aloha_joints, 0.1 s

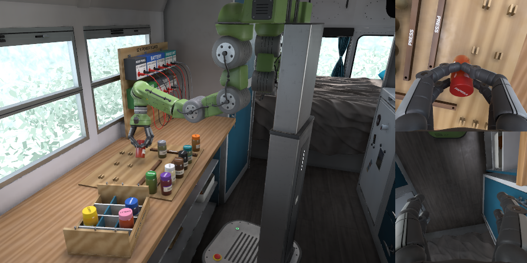R joints 80 -17 75 58 109 160 28, 150 -595 169, 0 0 -100, 100 2 0, 126, tips 18 -74 147, 18 74 147, -18 74 147, -18 -74 147. L joints 0 -5 59 49 109 143 -33, 499 255 92, -13 24 -96, 89 45 0, 0, tips 19 6 140, 18 -7 141, -18 -24 146, -18 26 146. Torso joints 707. Base. Camera -350 1139 634, 48 -79 -37, -85 -52 0
[-0.006, -0.083, 1.038, 0.851, 1.901, 2.494, -0.580, 0.00, 0.019, 0.006, 0.140, 0.018, -0.007, 0.141, -0.018, -0.024, 0.146, -0.018, 0.026, 0.146, 1.398, -0.289, 1.316, 1.012, 1.911, 2.792, 0.489, 1.00, 0.018, -0.074, 0.147, 0.018, 0.074, 0.147, -0.018, 0.074, 0.147, -0.018, -0.074, 0.147, 0.707, 0.000, 0.000, 0.000]

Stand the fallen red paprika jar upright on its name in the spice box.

[0.069, -0.153, 1.047, 0.964, 2.065, 2.448, -0.659, 0.00, 0.019, 0.003, 0.139, 0.018, 0.004, 0.135, -0.018, 0.007, 0.132, -0.018, -0.007, 0.132, 1.399, -0.289, 1.316, 1.013, 1.911, 2.791, 0.489, 1.00, 0.018, -0.074, 0.147, 0.018, 0.074, 0.147, -0.018, 0.074, 0.147, -0.018, -0.074, 0.147, 0.707, 0.000, 0.000, 0.000]
